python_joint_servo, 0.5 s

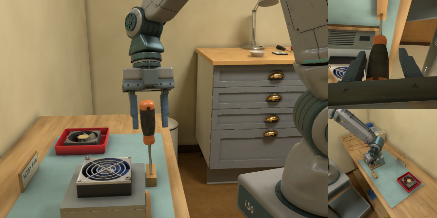R joints 22 14 -27 120 25 67 -150, 348 -208 163, 4 38 -92, -100 7 -2, 54. Torso joints 462. Camera 504 438 408, -27 -91 -30, -96 28 0
arm.servo_j([0.389, 0.240, -0.478, 2.087, 0.432, 1.163, -2.616])
arm.gripper.move(0.054)
torso.move(0.462)

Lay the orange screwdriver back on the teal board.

arm.servo_j([0.645, 0.515, -0.417, 1.908, 0.671, 1.699, -2.829])
